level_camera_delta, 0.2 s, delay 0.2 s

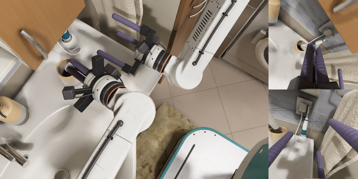R -66 766 382, -86 2 51, 21 -89 40, 116. L -162 704 259, -68 44 59, 2 -79 61, 10. Camera 912, 0 96 27, 100 0 0

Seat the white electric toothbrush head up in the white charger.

L500500500500500500490
